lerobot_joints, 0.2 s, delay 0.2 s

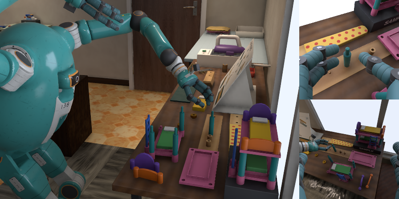R joints 65 114 19 130 -75 73 -36, 404 -237 484, 83 24 -50, 24 -97 -8, 126, tips 0 -75 146, 12 74 147, -12 74 147. L joints 115 56 -100 96 -131 25 -28, 674 29 135, 64 -49 -60, -61 -79 0, 30, tips 0 24 145, 12 -23 146, -12 -23 147. Torso joints 410. Base. Camera 611 -1115 599, -12 92 -37, 99 13 -1
{"right_j1.pos": 64.8, "right_j2.pos": 113.7, "right_j3.pos": 18.7, "right_j4.pos": 129.8, "right_j5.pos": -75.2, "right_j6.pos": 73.4, "right_j7.pos": -36.1, "right_grip.pos": 100, "right_thumb_x.pos": 0.0, "right_thumb_y.pos": -74.9, "right_thumb_z.pos": 145.6, "right_index_x.pos": 11.5, "right_index_y.pos": 73.6, "right_index_z.pos": 146.7, "right_middle_x.pos": -11.5, "right_middle_y.pos": 73.6, "right_middle_z.pos": 146.7, "left_j1.pos": 115.1, "left_j2.pos": 55.9, "left_j3.pos": -100.0, "left_j4.pos": 95.8, "left_j5.pos": -131.1, "left_j6.pos": 25.1, "left_j7.pos": -28.0, "left_grip.pos": 23, "left_thumb_x.pos": 0.0, "left_thumb_y.pos": 23.7, "left_thumb_z.pos": 145.4, "left_index_x.pos": 11.5, "left_index_y.pos": -22.8, "left_index_z.pos": 146.3, "left_middle_x.pos": -11.5, "left_middle_y.pos": -23.2, "left_middle_z.pos": 146.8, "t1.pos": 409.9, "forward.pos": 0.0, "left.pos": 0.0, "turn_left.pos": 0.0}

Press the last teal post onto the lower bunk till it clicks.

{"right_j1.pos": 64.7, "right_j2.pos": 113.7, "right_j3.pos": 18.6, "right_j4.pos": 129.8, "right_j5.pos": -75.2, "right_j6.pos": 73.4, "right_j7.pos": -36.1, "right_grip.pos": 100, "right_thumb_x.pos": 0.0, "right_thumb_y.pos": -74.9, "right_thumb_z.pos": 145.6, "right_index_x.pos": 11.5, "right_index_y.pos": 73.6, "right_index_z.pos": 146.8, "right_middle_x.pos": -11.5, "right_middle_y.pos": 73.6, "right_middle_z.pos": 146.8, "left_j1.pos": 113.8, "left_j2.pos": 55.5, "left_j3.pos": -99.0, "left_j4.pos": 95.2, "left_j5.pos": -132.9, "left_j6.pos": 25.7, "left_j7.pos": -26.8, "left_grip.pos": 24, "left_thumb_x.pos": 0.0, "left_thumb_y.pos": 23.8, "left_thumb_z.pos": 145.3, "left_index_x.pos": 11.5, "left_index_y.pos": -22.6, "left_index_z.pos": 147.0, "left_middle_x.pos": -11.5, "left_middle_y.pos": -23.3, "left_middle_z.pos": 146.7, "t1.pos": 410.0, "forward.pos": 0.1, "left.pos": 0.0, "turn_left.pos": 0.0}
